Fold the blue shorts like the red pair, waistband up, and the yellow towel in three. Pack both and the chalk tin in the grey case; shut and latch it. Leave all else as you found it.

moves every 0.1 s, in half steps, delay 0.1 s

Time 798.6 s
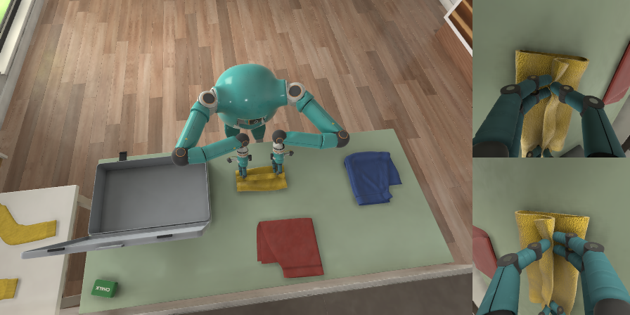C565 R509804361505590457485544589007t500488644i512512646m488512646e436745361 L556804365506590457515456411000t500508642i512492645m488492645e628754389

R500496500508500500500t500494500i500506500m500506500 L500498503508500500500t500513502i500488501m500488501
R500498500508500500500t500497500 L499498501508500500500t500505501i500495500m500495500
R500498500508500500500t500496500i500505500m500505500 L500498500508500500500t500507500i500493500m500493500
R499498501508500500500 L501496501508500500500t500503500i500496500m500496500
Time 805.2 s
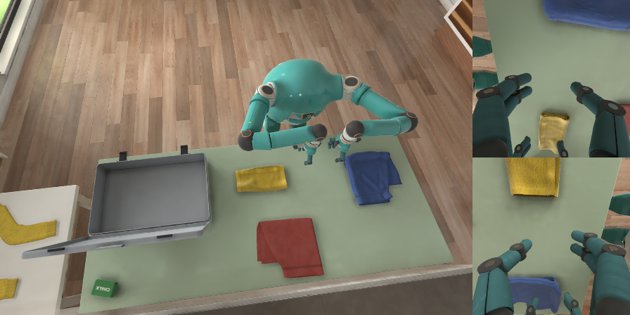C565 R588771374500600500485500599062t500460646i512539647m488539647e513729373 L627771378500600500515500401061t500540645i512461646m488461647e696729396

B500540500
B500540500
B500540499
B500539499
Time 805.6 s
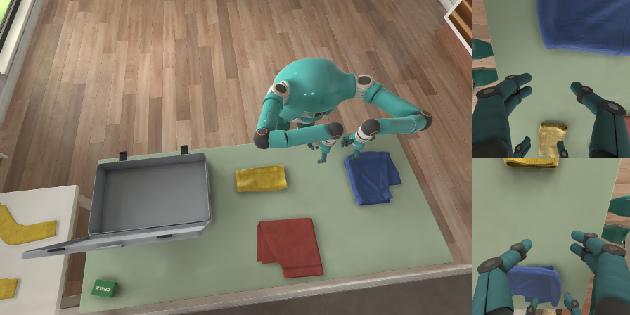C565 R605771377500600500485500599062t500460646i512539647m488539647e530729375 L645771380500600500515500401061t500540645i512461646m488461647e713729398

B500538500
B500537500
B500537500
B500537499
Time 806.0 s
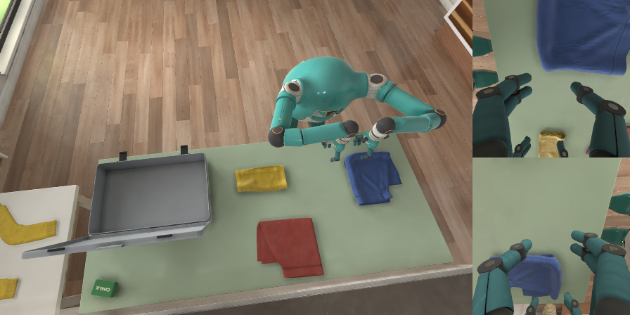C565 R621771379500600500485500599062t500460646i512539647m488539647e547729377 L661771382500600500515500401061t500540645i512461646m488461647e730729400

B500535499
B500534500
B500532500
B500531500
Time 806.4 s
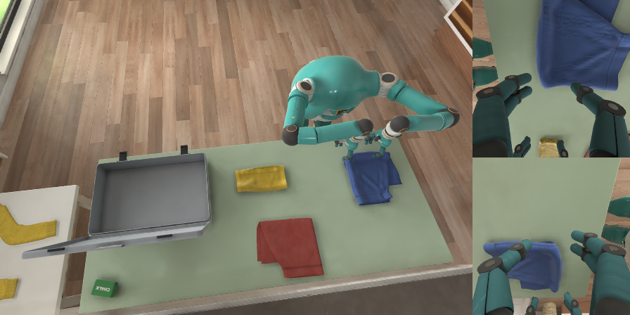C565 R637771381500600500485500599062t500460646i512539647m488539647e562729379 L676771384500600500514500401061t500540645i512461646m488461647e745729402

B500530500
B501529500
B501527499
B500525499
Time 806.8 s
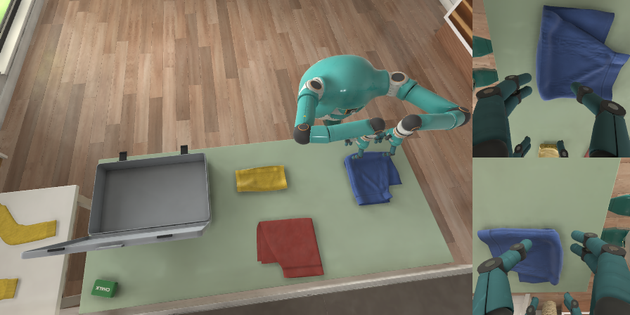C565 R650771382500600500486500599062t500460646i512539647m488539647e575729381 L689771386500600500514500401061t500540645i512461646m488461647e758729403

B500523500
B500521500
B500519500
B500517500
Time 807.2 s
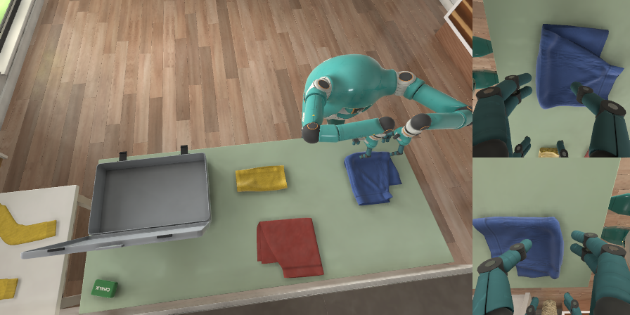C565 R659771383500600500486500599062t500460646i512539647m488539647e586729382 L699771387500600500514500401061t500540645i512461646m488461647e769729404

B500516500
B500513500
B500511500
B500509500
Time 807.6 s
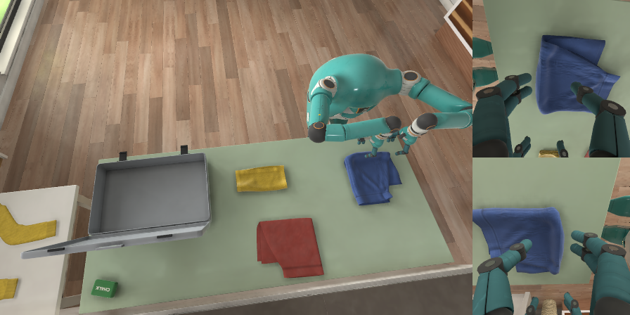C565 R666771384500600500486500599062t500460646i512539647m488539647e592729383 L706771388500600500514500401061t500540645i512461646m488461647e776729405

B500507500
B500505500
hold
hold
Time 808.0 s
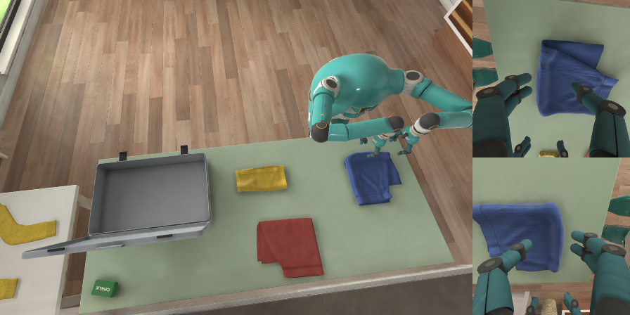C565 R669771384500600500486500599062t500460646i512539647m488539647e596729383 L708771388500600500514500401061t500540645i512461646m488461647e779729406

hold
hold
hold
R500510503 L500510503
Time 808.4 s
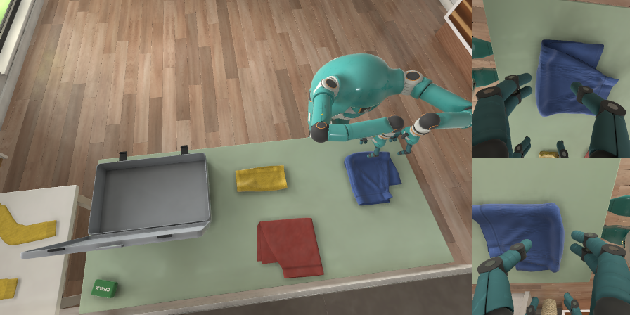C565 R668771384500600500486500599062t500460646i512539647m488539647e596729383 L708771388500600500514500401061t500540645i512461646m488461647e779729406

R501520507497500500500t500499500m500501500 L497520505497500500500t500501500i500499500m500499500
R501530510494500500500 L495530507494500500500
R502536511494500500500i500501500 L495536510494502500500
R502542511494502500500t500499500m500501500 L497542511494502500500i500499500m500499500
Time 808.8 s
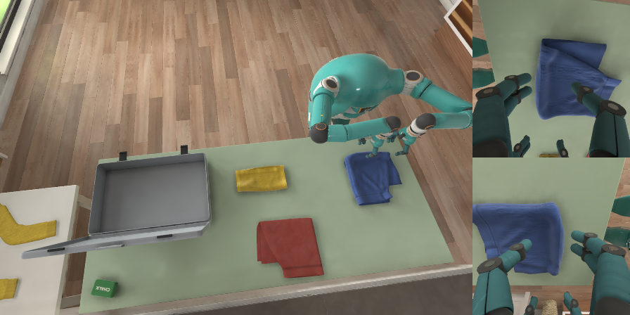C565 R668776386500600497486503599062t500460646i512539647m488539647e595730383 L707776389500600497514497401062t500540645i512461646m488461647e779731405

R502548511494502500500t500499500 L495546510493502498500t500501500i500499500m500499500
R502550511493502498500m500501500 L495550510493500498500
R501548510493502498500t500499500i500501500m500501500 L497548508494500500500t500501500i500499500m500499500
R501550507493500498500 L497550505494502500500t500501500i500499500
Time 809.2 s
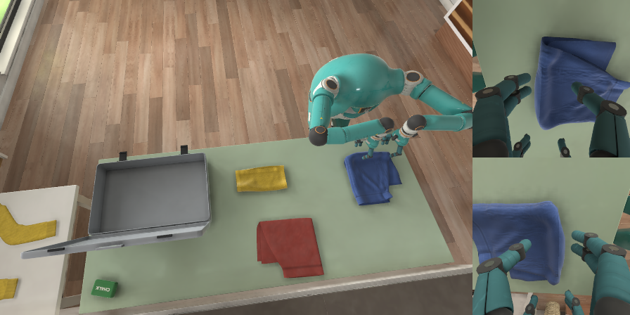C565 R669786388501600492487508599064t500459646i512540647m488540647e595735382 L706786391501600492513492401064t500541645i512460646m488460647e780735405

R501550504494500500500m500501500 L497550505492502500500
R500550503494500500500e500522497 L498550504
R500550503494500500500e497522497 L499550501494500500500
R499548501494500500500e499520499 L500546500494500500500
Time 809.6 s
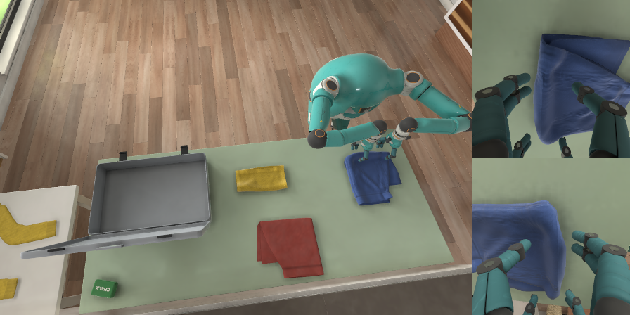C565 R669797389501599488487512598065t500459646i512540647m488540647e595740381 L706797392501599488513488402065t500542645i512460646m488460646e780741404

R500542500496500498500e501524499 L500540500496500498500
R500532500e500518500 L500532500497500500500
R499524501497500500500e503514500 L501526501497500500500
R500510500 L500512500
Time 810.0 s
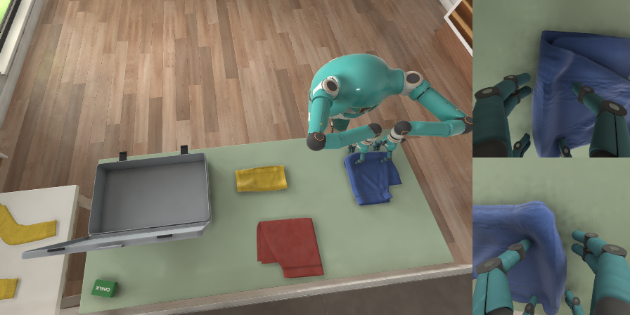C565 R669805389502599485488515598065t500459646i512540647m488540647e595745381 L706805392502599485513485402065t500542645i512460646m488460646e780746403

R500506500
L500500500
hold
hold
R500502500 L500502500
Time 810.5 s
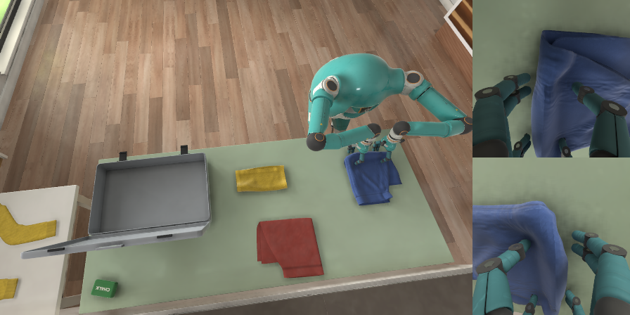C565 R669806389502599484488516598065t500459646i512540647m488540647e595746381 L706806392502599484513484402065t500542645i512460646m488460646e780747404

R500504500 L501504499
R500506500 L501506499
R499506499 L499506499
R499506499 L499506499
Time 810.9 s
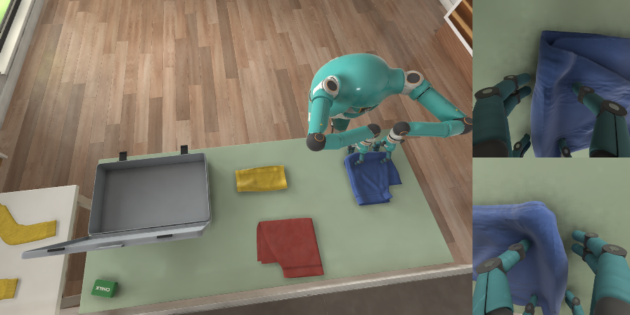C565 R669807389502599484488516598065t500459646i512540647m488540647e595747381 L706807392502599484513484402065t500542645i512460646m488460646e780747404

R500504497 L500506500
R501504499 L501506499
R501506499 L501506499
Ri500501500
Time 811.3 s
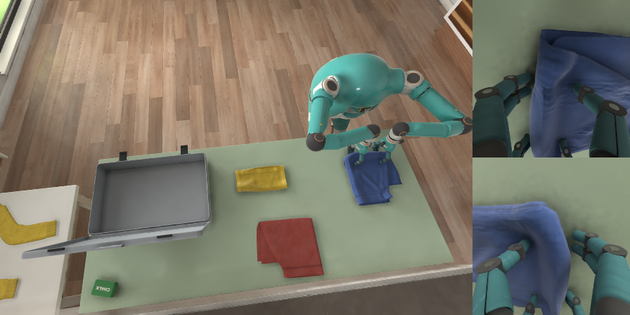C565 R669808389502599484488516598065t500459646i512540647m488540647e595747381 L706808392502599485512484402065t500542645i512460646m488460646e780748404

Lm500499500
Li500499501m500498501
hold
Li500498501
Rm500501500
hold
Ri500500501m500500501 Lt500499500i500500501m500500501
Rt500504499i500497500m500497500 Lt500496500i500503500m500503500
Rt500509499i500493500m500493500 Lt500491499i500507499m500507499
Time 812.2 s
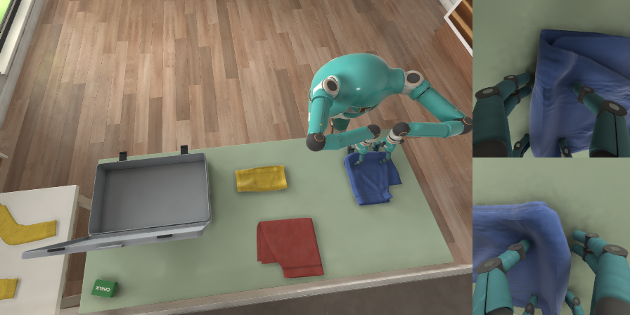C565 R669808389502599485487515598065t500459646i512540646m488540646e595747381 L706808392502599485513485402065t500542645i512460647m488460647e780748404

R500504497t500516498i500487499m500487499 L500504497t500484497i500512498m500512498
Rt500521496i500483498m500483498 Lt500480496i500516498m500516498
Rt500496501i500502501m500502501 L501502499t500504501i500498501m500498501
R500502500t500488502i500507501m500507501 Lt500512502
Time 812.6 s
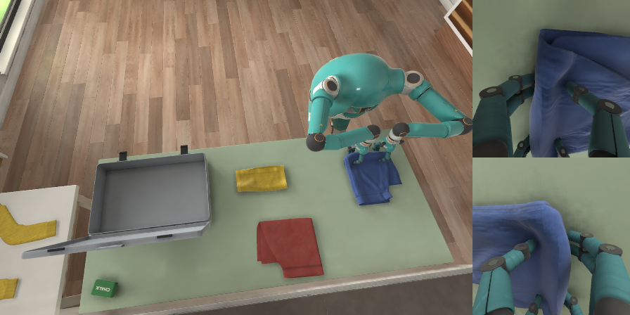C565 R669808388502599485488516598041t500472644i512530646m488530646e595747381 L706808391502599485513485402040t500527643i512470645m488470645e780748404

Rt500483502 L500502500t500516503i500491501
Rt500489501i500506501m500506501 Lt500511502i500493501m500494501
Rt500493500i500506500m500506500 Lt500503501m500494501
Rt500501500i500503500m500502500 Lt500496500i500498501m500497501
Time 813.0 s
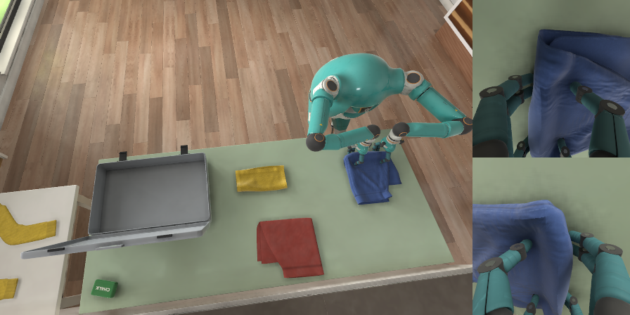C565 R669808388502599484488516598056t500460646i512533646m488533646e595747381 L706808391502599484513484402056t500540646i512466646m488467646e780748404

Rt500506499i500497500m500497500 Lt500494499i500503500m500503500
R500504500t500515498i500490499m500490499 L500504500t500488498i500508499m500508499
Rt500521496i500484497m500484497 Lt500484497i500513498m500513498
R500504497t500519496i500484497m500484497 Lt500489498i500510499m500509499
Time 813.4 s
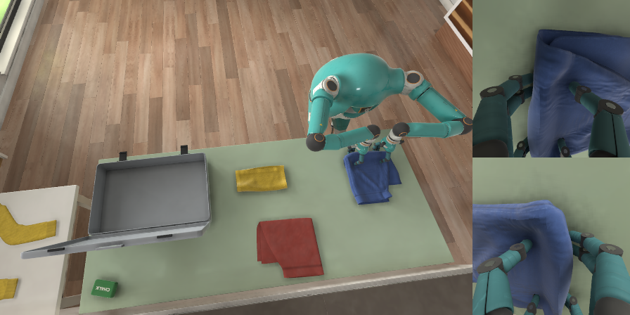C565 R669808388502599485488516598051t500463645i512532646m488531646e595747381 L706808391502599485512484402050t500535645i512468646m488469646e780748404

R500502500t500511498i500490499m500490499 L500502500m500506500
R499502501t500504500 L500504500t500499500i500503500m500504500
R500504500t500500501i500499501m500498501 L500506500t500500501i500501501
R500504500t500499501i500500501m500500501 Lt500501501m500501501
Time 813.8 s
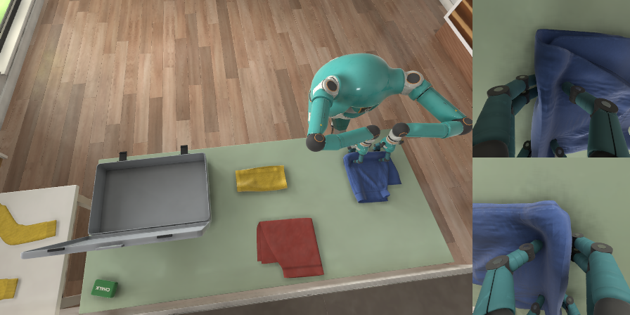C565 R669809388502599484488516598022t500478643i512517644m488517644e595748381 L706809391502599484513484402031t500525644i512478645m488478645e780749404

Rt500499501i500501501m500501501 Lt500501501
R500504500t500498501i500501501m500501501 L501506499
Rt500498501i500501501m500501501
Rt500498501i500501501m500501501
R500504497t500498501 L500504497t500501501
Rt500498501m500502501 Li500499501
Rt500496501i500505501m500505501 Lt500502501i500497501m500497501
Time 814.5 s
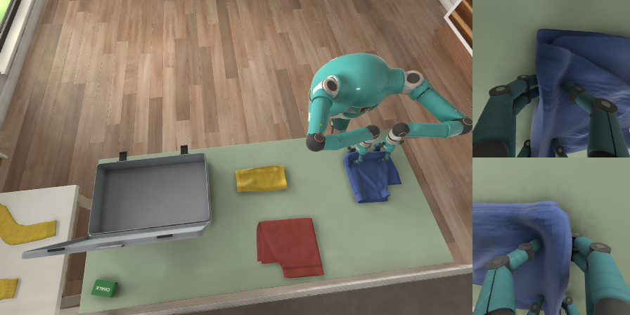C565 R669809388502599484487516598025t500476644i512518645m488518646e595748381 L706809391502599484513484402031t500527645i512479646m488479646e780749404

Rt500493501i500510501m500510501 Lt500505500i500492501m500492501
Rt500491501i500514501m500514501 Lt500506500i500489501m500489501
Rt500492501i500514501m500514501 Lt500506500i500489501m500489501
Rt500493501i500514501m500514501 Lt500505501i500489501m500489501
Rt500495501i500513502m500513502 Lt500504501i500489501m500489501
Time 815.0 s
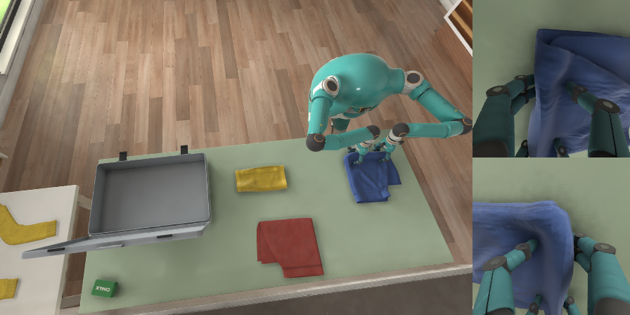C565 R669809388502599484488516598038t500469645i512524645m488524645e595748381 L706808391502599484513484402040t500531645i512475646m488474646e780749404

R499506501t500496501i500513502m500513502 Li500489501m500489501
Rt500498501i500506502m500506502 L501506501t500499500i500492501m500492501
R499506501t500504499i500499501m500499501 Lt500499499i500496501m500496501
Rt500510498i500494500m500494500 L501504501t500495499i500502501m500502501
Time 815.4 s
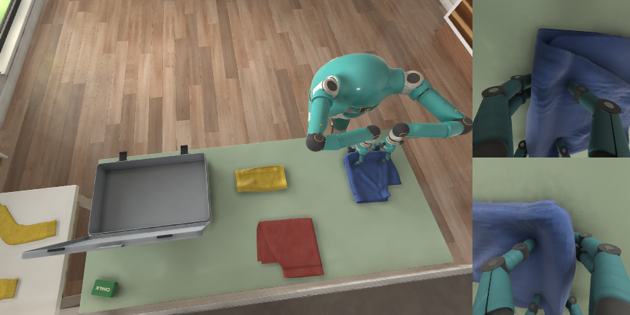C565 R669808387502599484488516598048t500465646i512530646m488530646e595748381 L706808391502599484513484402047t500534646i512470646m488470646e780748404

R499504501t500514497i500491499m500491499 Lt500491498i500507500m500506500
Rt500515496i500489498m500489498 L501506501t500486497i500510499m500510499
R500504497t500512497i500490498m500490498 L501506499t500481494i500515496m500515496
Rt500506499i500495499m500494499 Lt500487497i500511498m500511498
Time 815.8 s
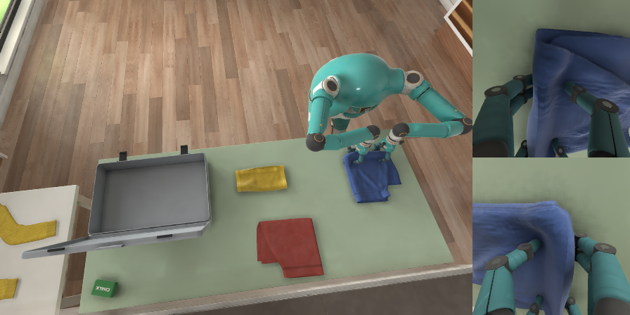C565 R669809388502599484488516598028t500477644i512522645m488522645e595748381 L706809391502599484513484402034t500526644i512475646m488474646e780749404

R500502500t500501501i500498501m500498501 Lt500495499i500506499m500506499
R500504500i500500501m500500501 L500502500t500500502i500501501m500502501
Rt500498501i500501501m500501501 Lt500501502i500500501m500500501
L500504500t500502502i500499501m500500501
Rt500498501i500501501m500501501 Lm500500501
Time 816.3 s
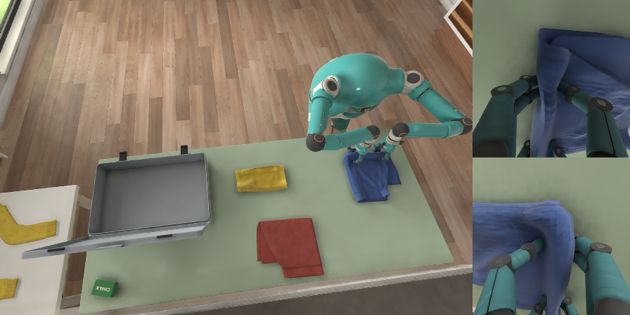C565 R669809388502599484488516598021t500480643i512518645m488518645e595748381 L706809391502599484513484402019t500518643i512482645m488481645e780749404

Rt500498502 L501506499t500503502i500500501
R500506500t500497502i500502501m500502501 Li500500501m500500501
L500504497
R500504497t500497501i500503501m500503501 Lt500503501i500498501m500498501
Rt500495501i500506501m500506501 Lt500506501i500495501m500495501
Rt500494501i500507501m500507501 Lt500507501i500493501m500493501
Ri500507501m500507501 Lt500507501i500493501
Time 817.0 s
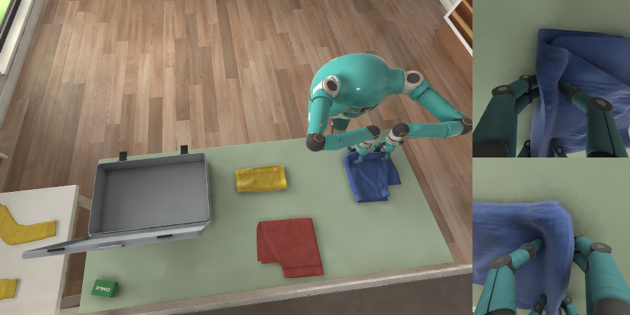C565 R669809388502599484488516598023t500478645i512519646m488519646e595748381 L706809391502599484513484402022t500521645i512481646m488481646e780749404

Rt500495501i500507501m500508501 Lt500506501i500492501m500492501
Ri500508501m500508501 Lt500505501i500492501m500492501
Rt500496501i500508502m500508502 Li500491501m500492501
Rt500498501i500504502m500504502 L500504500t500501500i500497501m500496501
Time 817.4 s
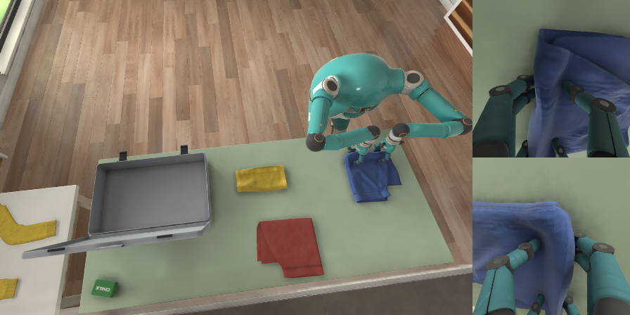C565 R669809387502599484488516598031t500475645i512522645m488523645e595748381 L706809390502599484513484402031t500526645i512478646m488478646e780749404

Rt500504499i500499500m500499500 Lt500496499i500502500m500501500
Rt500509497i500494499m500494499 Lt500491498i500506499m500506499
R500504500t500513496i500491498m500491498 L501506499t500487496i500510498m500510498
Rt500513496i500490498m500490498 L501504499t500485495i500512497m500512497
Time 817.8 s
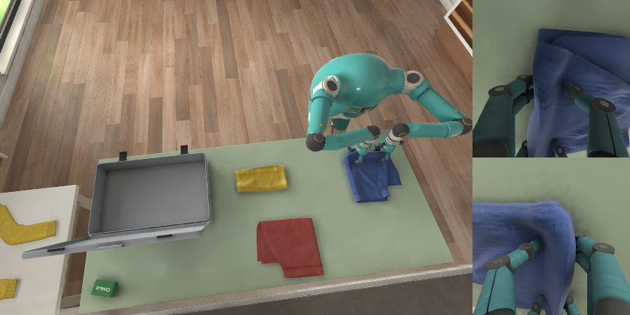C565 R669809387502599484488516598026t500478644i512521645m488521645e595748381 L706809391502599484513484402027t500523644i512479646m488479645e780749404

R500504500t500514495i500489497m500489497 L501502499t500485495i500512497m500512497
R500504500t500510497i500493498m500493498 Lt500491497i500507498m500508498
Rt500504500i500497500m500496500 L500504500t500497500i500503500m500503500
Rt500500502i500500501m500499501 Lt500500501i500500501m500501501
R499504499t500498502i500501501m500501501 L500504500t500502502i500499501m500500501
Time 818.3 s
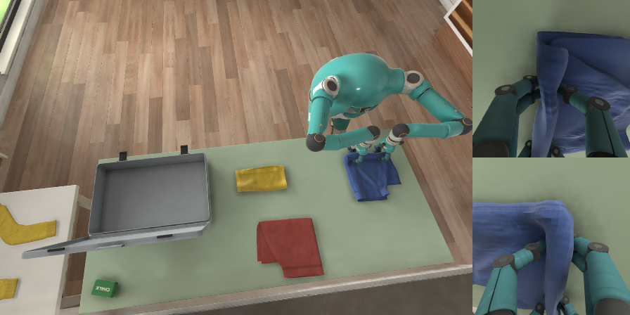C565 R669809387502599484488516598011t500487642i512514645m488514645e595748381 L706809390502599484513484402010t500514642i512487644m488486645e780749404

Ri500500501 L501506499t500502502i500499501m500500501
Rt500498502i500500501m500500501 Lt500503502i500499501m500500501
Rt500497502i500500501m500500501 Li500499501m500500501
Ri500501501m500501501 L500504497t500503502i500499501m500499501
R500506497t500497502 Lt500504502
R499506496t500496502i500502501m500502501 L502506496i500498501m500498501
Ri500501501m500501501 Lt500501502i500501500m500500501
R499504496t500502500i500497499m500497499 L502504496t500498500i500504499m500503499
Rt500508498i500492498m500493498 Lt500492497i500508497m500508497
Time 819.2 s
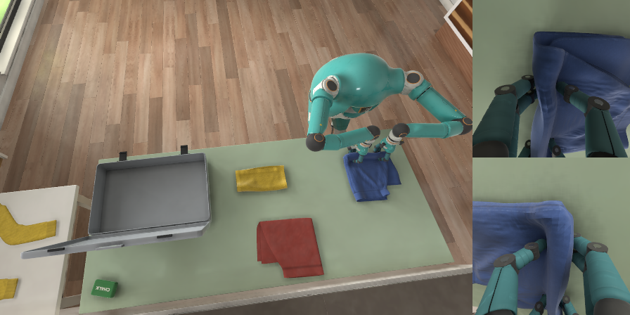C565 R669809387502599484487516598014t500485644i512516646m488516646e595748381 L706809390502599484512484402014t500516644i512484646m488484646e780749404

Rt500510496i500490496m500490496 Lt500488496i500512496m500512496
Rt500511495i500489496m500489496 Lt500488495i500511496m500512496
Rt500514493i500488495m500488495 Lt500483492i500514494m500515494
Rt500517492i500486494m500487495 L501506499t500480490i500516493m500517493
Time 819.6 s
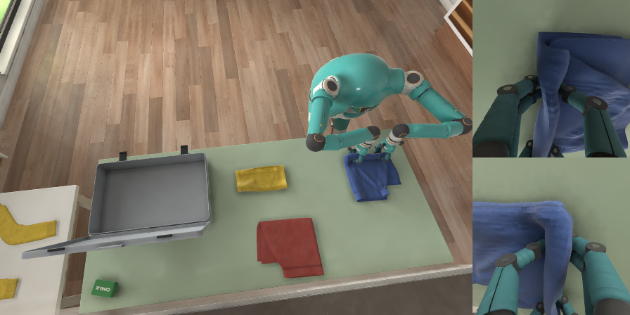C565 R669809387502599484488516598007t500488643i512512645m488512645e595748381 L706809390502599484513484402006t500512643i512489645m488489645e780749404

R499504499t500522489i500482492m500484493 Lt500478489i500517493m500518492
R500506497t500522488m500484493 L501504499t500478488i500518492
Rt500522488i500482492m500483493 Lm500518491
R499504499 L500506497m500519491
hold
Rm500483492 L501504499
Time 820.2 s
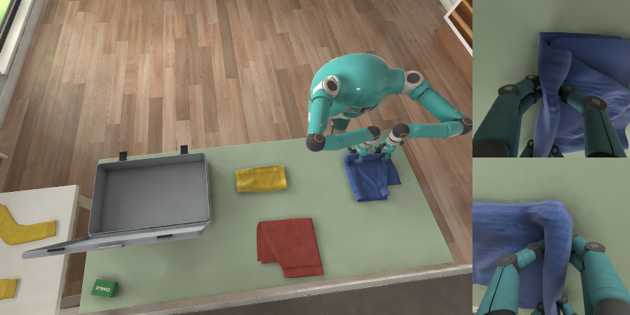C565 R670809387503599484488516598004t500489643i512511645m488510645e595748381 L706809390502599484512484402004t500511643i512490645m488489645e780749404

R497506497t500522488
hold
hold
R499504499
L500506497
hold
R499506499
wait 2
R497494497 L502496496
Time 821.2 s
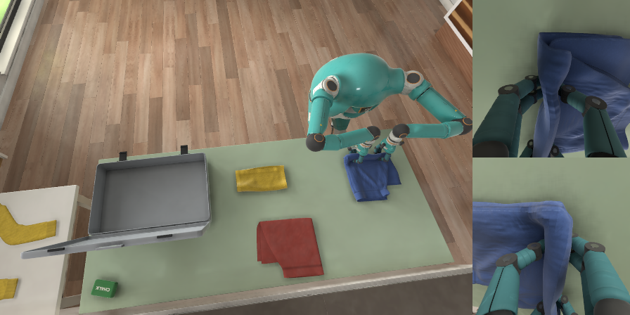C565 R670809387503599484488516598004t500489643i512511645m488510645e595748381 L706809390502599484512484402004t500511643i512490645m488489645e780749404

R499484496 L502484496
R500470492501502501500i500482492 L502470493503500500500
R501460489503502500500 L500460492
R501452489503500500500 L501454489
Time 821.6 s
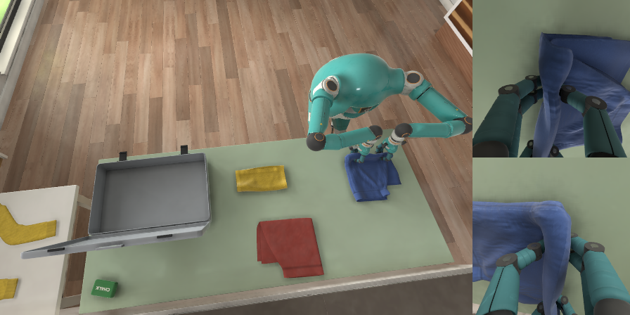C565 R670804385502599485488515598004t500489643i512510645m488510645e595746381 L706804388502599485512485402004t500511643i512490645m488490645e780747404

R502448487 L502450487503500500500
R502446485501500501500 L502448487
R502448485 L502448485
R502450482 L502448482
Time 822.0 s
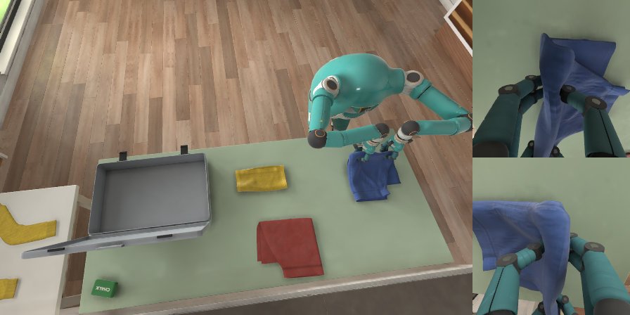C565 R670793382501599486488514598004t500489643i512510645m488510645e595740381 L707793386502599487512487402004t500511643i512490645m488490645e780741404

R503452479497500500500 L501450480497500500500
R503452476 L503452479
R503452473 L503452476
R503452473 L504454475
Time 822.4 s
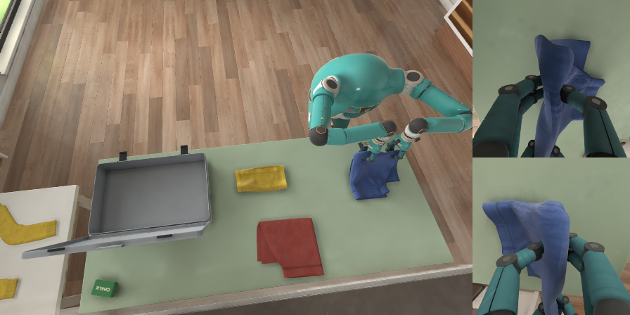C565 R671782378501599485488515598004t500489643i512510645m488510645e596735382 L707782381502599485512485402004t500511643i512490645m488490645e779736404

R503454473497500500500 L503454473497500500500
R503454473 L503454476
R503452476 L503452476
R504452478497500500500e507472505 L503452476499500499500e491472502
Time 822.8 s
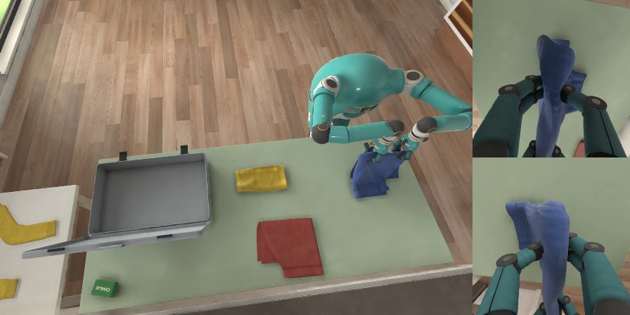C565 R671772372501599484488516598004t500489643i512510645m488510645e597730382 L708772376502599485512484402004t500511643i512490645m488490645e778731404

R501452477 L503450479497500500500e494460508
R501450480497500500500 L504448483497500500500e494454511
R502446485496500498500e506464510 L502448485494500500500e494456511
R502448485493500498500e505456514 L501450486493500498500e494460511
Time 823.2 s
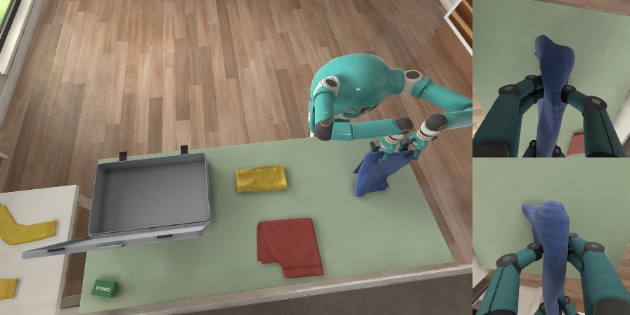C565 R672761367502598483488517598004t500489643i512510645m488510645e599725383 L708761371502598483512483402004t500511643i512490645m488490645e776723405

R501448486492500500500e503462513 L502448487492500500500e494460514
R501448489492500500500e506468510 L502446487492500500500e494462514
R501448489492500500500e505464514 L502448490492500500500e494470511
R502446487492500500500e503458519 L502448490492500500500e491466514
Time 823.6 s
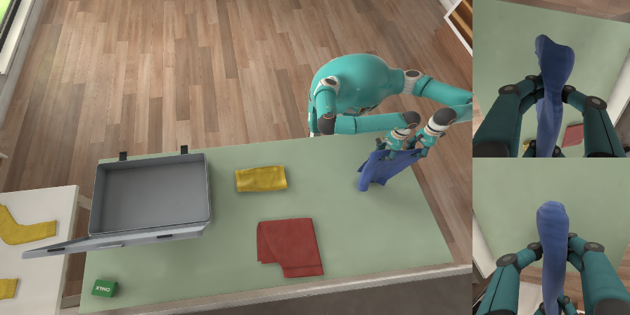C565 R672750364503597477488523597004t500489643i512510645m488510645e600716386 L709750368503597477512477403004t500511643i512491645m488490645e774715408

R501446489492500500500e506464516 L502446490492500500500t500478488e491460516
R500448492490500498500e506472513 L500446492490500498500e489464515
R500448492490500498500 L500448492490500498500
R500448492492500500500 L502448493492500500500
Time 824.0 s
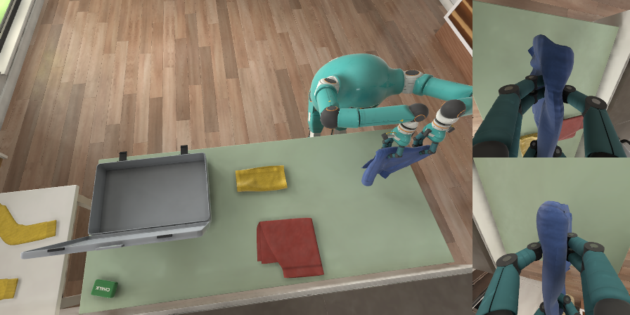C565 R673738361504596471489529595004t500489643i512510645m488510645e601709389 L709738366504596471511471405004t500512643i512491645m488490645e772707411

R502446493492500500500i500483492 L502446493492500500500
R502452496492500500500 L502450496493500498500
R500456497492500500500 L500456497493500498500
R500464497 L500466497494500500500
